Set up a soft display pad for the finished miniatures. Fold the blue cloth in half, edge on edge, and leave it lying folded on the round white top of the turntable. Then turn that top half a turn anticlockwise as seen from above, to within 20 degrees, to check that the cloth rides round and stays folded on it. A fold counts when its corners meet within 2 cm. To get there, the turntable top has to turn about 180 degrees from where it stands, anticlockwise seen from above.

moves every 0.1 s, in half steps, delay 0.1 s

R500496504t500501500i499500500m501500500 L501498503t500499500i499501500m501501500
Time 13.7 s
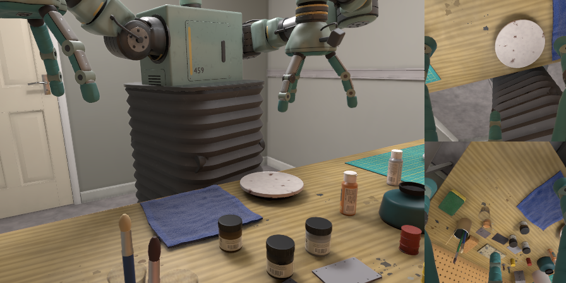C514 R447502343500600500575500566142t500418647i571541647m429541647e402424395 L549515406500600500425500434142t500582647i571459647m429459647e593462461

R503502508500498500500t500509500i492496500m508496500 L495502502500496500500t500491500i492505500m508505500
R507512514501496498500t500512500i490494500m510494500 L487508499501488503500t500488500i490506500m510506500
R515524521500490496500t500511500i491494500m509494500 L477516497500478504500t500489500i490505500m510505500
R519534527500486494500t500508499i491495499m509495499 L471524493502468505500t500492500i491505500m510505500
R522538530498482493500t500506500i491495500m509495500 L467528491503460508500t500494500i490506500m510505500
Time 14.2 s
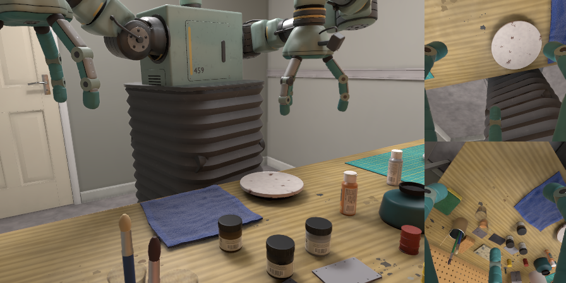C514 R449505345502600500573499568122t500431647i560534647m440534647e401425394 L547517405498600501430499428122t500569647i560465647m440465647e592464460

R524540531501480492500t500505500i491495500m509495500 L466528493503456508500t500495500i490506500m509506500
R522538530501480492500t500506500i490494500m510494500 L468526494503456508500t500495500i491506500m509506500
R521536530501480492500t500507500i490494500m510494500 L470526495503456508500t500493500i490506500m510506500
R519532527499480491500t500508500i490494500m510494500 L471524493503456508500t500492500i490506500m510506500
R519532527499480491500t500508500i490494500m510494500 L472522493503456508500t500491500i490505500m510506500
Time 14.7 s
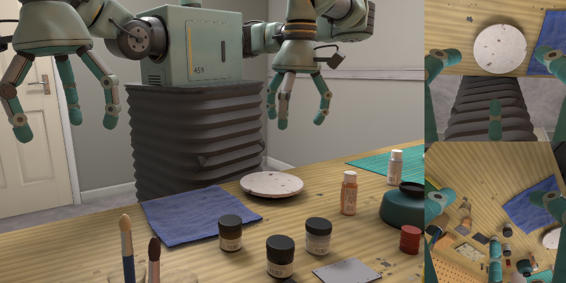C514 R455514352508600502561494579090t500442647i544525647m456525647e397431392 L539524402492600502460499409089t500558647i543475647m457475647e589473455

R518530526501482492500t500508500i490494500m510494500 L474522494503456508500t500492500i490506500m510506500
R518530526500482494500t500508500i490494500m510494500 L474522494503456508500t500492500i489506500m511506500
R518530524500482494500t500509500i491495500m509495500 L474522496503456508500t500492500i491505500m506503500
R518530524500480494500t500512500i495497500m505497500 L474520496503456508500t500489500i495503500m505503500e488548493
R516530524501480492500t500512500i497498500m503498500 L475520497503456508500t500488500i497502500m504502500
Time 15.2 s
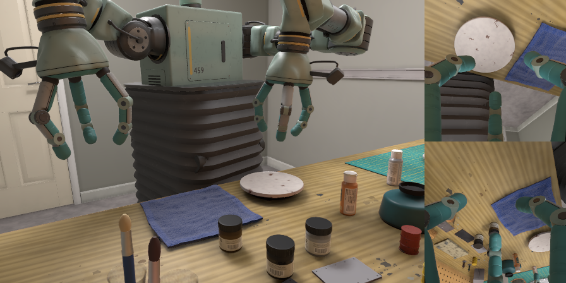C514 R458521356512599503550491586062t500455647i531518647m469518647e396435390 L534529401486599501488500401063t500546647i531482647m468482647e587480454

R516528524499480491500t500501499i498499499m502499499 L474520496503456508500t500495499i498501499m502501499
R516528524499480491500t500508498i486492496m514492496 L474520496503456508500t500491498i487507496m514508496
R518528524501480492500t500505500i499500500m501500500 L474520494503456508500t500495500i499500500m501500500
R518528524501480492500t500510498i491495497m509495497 L476522495503456508500t500492498i492505497m509505497
R518528524501482492500t500501501i506503502m494503502 L476522495503454508500t500500501i506497502m494497502
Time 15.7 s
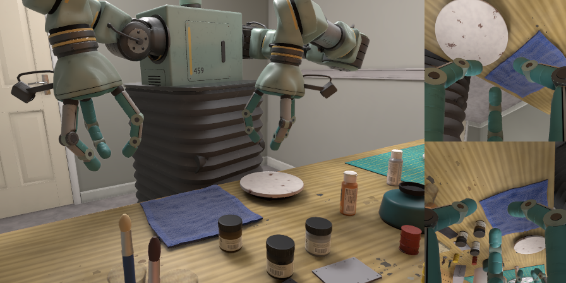C514 R463528361518598506535488593042t500468646i523514645m477514645e394442387 L528534399480598498524503403042t500532646i523486645m476486645e584491453

R516530524501482492500i505503501m495503501 L474522496503454508500i505497501
R518530524501480492500 L472522495502456507500t500502501
R518532524499480491500 L472520495502456507500
R519532527499480491500 L472522495503456508500m499499500
R519534529498482493500 L472524495503456508500e474554500
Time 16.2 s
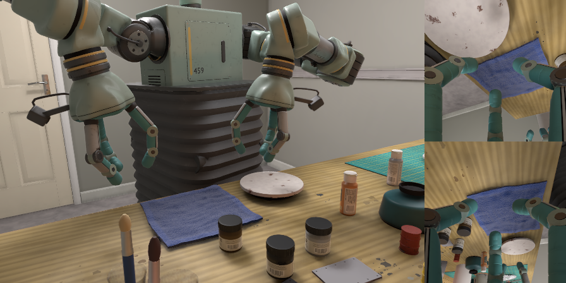C514 R466535365522597509521486597050t500467647i528516646m472516646e394447385 L523538397476597493552507415050t500533646i528484646m472484647e582498452

R521536530500482494500 L470526495503456508500e472552500
R523538529501480492500 L468526494503456508500e472546500
R524540531501480492500 L464528492503456508500e477530497
R522538530501482492500 L466526493502460507500e480524496
R519534527500486494500 L470524495502468507500e484518498
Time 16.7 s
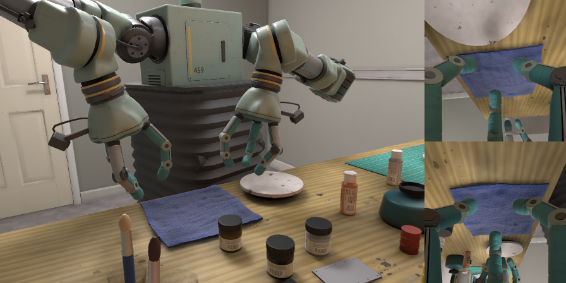C514 R472544372526596514505484599050t500467647i528517646m472517646e397453380 L515545395473596487578514439050t500533646i528483646m471483647e576509452

R513522520 L479516498500480504500
R508510512499496497500
L497500503500496500500
L499498502
hold
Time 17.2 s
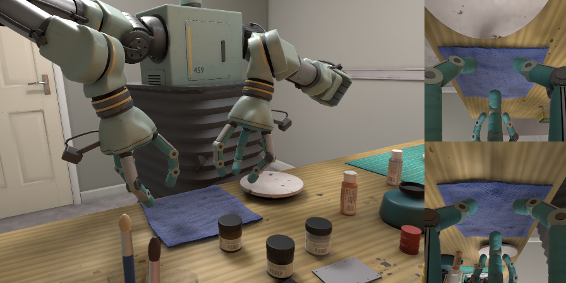C514 R474548374527595515501485599050t500467647i528517646m472517646e399454379 L512548394473595485583515446050t500533646i528483646m471483647e575510452

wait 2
R499496504 L500496504
R499494504
L500494504
R499494504
L500496504
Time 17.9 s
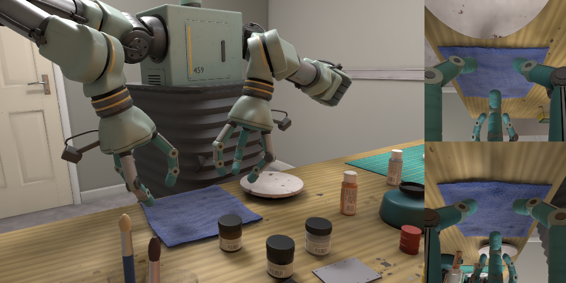C514 R473547374528595515501485599050t500467647i528517646m472517646e399454379 L512548394473595485583515446050t500533646i528483646m471483647e575510452

hold
hold
R507506505 L494506498e496496494
R515518506 L485518490e489494489
R528538507 L471536480
